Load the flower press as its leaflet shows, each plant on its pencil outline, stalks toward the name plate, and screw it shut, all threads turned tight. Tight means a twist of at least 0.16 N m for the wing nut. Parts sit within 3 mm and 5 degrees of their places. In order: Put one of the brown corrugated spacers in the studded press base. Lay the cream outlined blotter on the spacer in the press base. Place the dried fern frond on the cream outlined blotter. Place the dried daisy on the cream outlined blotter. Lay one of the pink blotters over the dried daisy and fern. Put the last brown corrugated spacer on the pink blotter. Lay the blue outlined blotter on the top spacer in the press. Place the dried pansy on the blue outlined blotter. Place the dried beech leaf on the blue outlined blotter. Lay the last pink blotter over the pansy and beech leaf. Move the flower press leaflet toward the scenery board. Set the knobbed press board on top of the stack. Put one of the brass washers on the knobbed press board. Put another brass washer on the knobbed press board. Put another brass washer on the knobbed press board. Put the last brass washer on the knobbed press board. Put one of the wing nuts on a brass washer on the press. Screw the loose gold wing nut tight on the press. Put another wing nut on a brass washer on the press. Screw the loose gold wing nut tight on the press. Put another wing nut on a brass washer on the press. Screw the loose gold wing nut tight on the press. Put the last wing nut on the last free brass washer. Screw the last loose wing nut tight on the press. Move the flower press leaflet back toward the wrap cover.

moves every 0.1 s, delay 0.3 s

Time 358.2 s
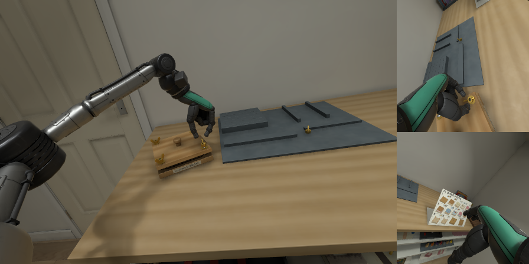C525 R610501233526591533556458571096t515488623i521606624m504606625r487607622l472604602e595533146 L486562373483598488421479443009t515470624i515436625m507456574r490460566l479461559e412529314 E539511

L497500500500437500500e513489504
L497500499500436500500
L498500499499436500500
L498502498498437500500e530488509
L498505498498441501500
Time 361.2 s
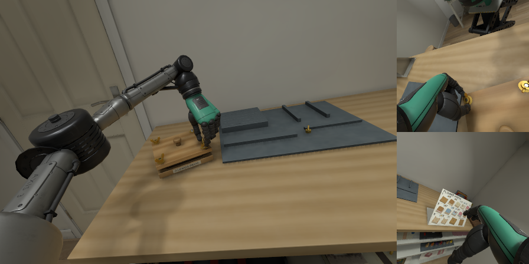C525 R609501233526591533556458571096t515488623i521606624m504606625r487607622l472604602e595533146 L486568372489598517445480581010t515471624i515436626m507456574r490460566l479461559e433529321 E539511

L501499499
Lt498498500
Lt499499500
L501499500t501494499i501505499m500500499r500500499l500499499
Lt501488497i501510498m500500497r500500497l501499498
Lt501485496i502512497l501499497
L501497500500488500500t500491497i501506498m500500497r500500497
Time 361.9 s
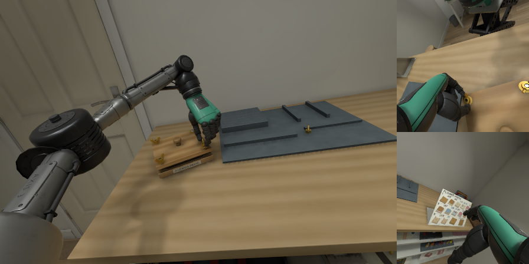C525 R609501233526591533556458571096t515488623i521606624m504606625r487607622l472604602e595533146 L486567372489598517445480581010t515472624i515437625m507456574r490460566l478461559e433529321 E539511

L501493501500465500500t499499500i500501500m500500497r500500497l501500498
L501489502500447500500t498504501i499496501m500500497r500500497l500500498e468497492
L500488502500440499500t498510503i498490503m500501503r500500502l500501503e464496490
L500489502500439499500t499508502r500501503e465498488
L499492503500439499500e468501487
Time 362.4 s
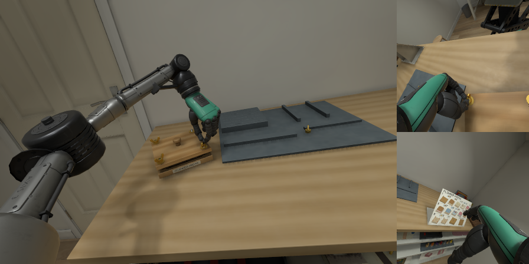C525 R609501233526591533556458571096t515488623i521606624m504606625r487607622l472604602e595532146 L487565372482598511418479553000t516463622i516444623m507456569r490460561l479460556e427529320 E539511

L498495503500439499500m499500502r500500502e473500488
L498498503500439499500m499499502e479499490
L498499502499439499500
L498499501499439499500r500499501
L498500501500439499500
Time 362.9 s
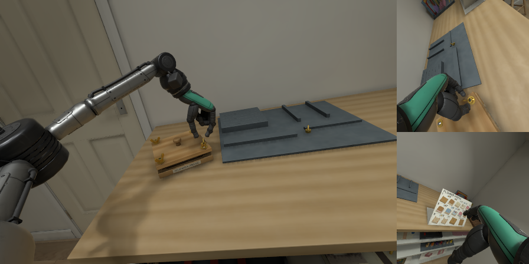C525 R609501233526591533556458571096t515488623i521606624m504606625r487607622l472604602e595532146 L486562373481598491413479456009t515471624i515436625m506457574r490461565l479461559e413528314 E539511

L498500501500439500500e507490501
L497500500499439500500
L497499499499439500500
L497501498499439500500
L498503498499439501500e529487508
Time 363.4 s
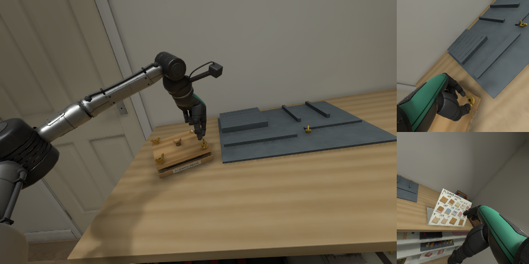C525 R609501233526591533556458571096t515488623i521606624m504606625r487607622l472604602e595532146 L486562373500598479494479402010t515471624i515436626m506456575r490460566l479461559e413525314 E539511

L498508499499451501500
L500515499499474501500
L500516500499504501500
L501510501500534501500
L501502501500553500500
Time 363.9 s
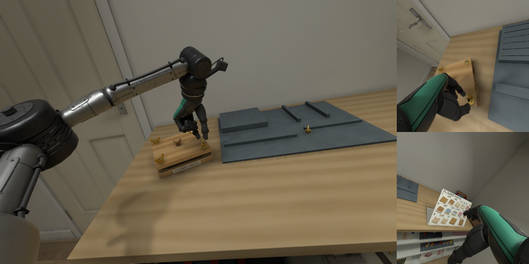C525 R610501233526591533556458571096t515488623i521606624m504606625r487607622l472604602e595533146 L485565373516598486570479432010t515471624i515436626m506456575r490460566l479461559e423522317 E539511

L502499500500560500500e473511491
L502499500501561500500
L503499500501562500500
L503499499501562500500e488507495
L503499499501561500500t498500500
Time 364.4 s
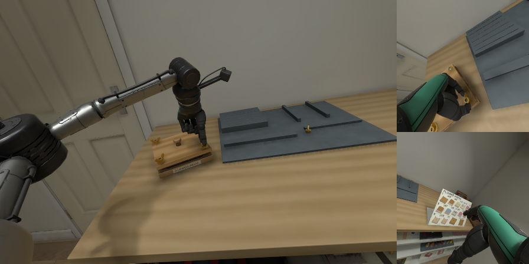C525 R609501233526591533556458571096t515488623i521606624m504606625r487607622l472604602e595532146 L486568373500598479500479402010t516471625i515435626m506456575r490460566l479461559e414527314 E539511

L502499498501561499500i500501500
L502500498500561499500
L502499498500561499500t497499499i500502499e515500509
L501499498500562500500
L501499497500562500500
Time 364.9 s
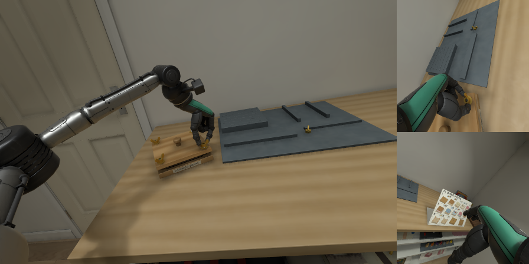C525 R609501233526591533556458571096t515488623i521606624m504606625r487607622l472604602e595533146 L486568373482598490415479452011t516471625i515435626m506456575r490460566l479461559e412530314 E539511

L501500497500561500500i500501500e533497512
L500500497500561500500
L499500497500562500500t497498500
L500498498499536500500i500499500
L501494500499491500500e497497499
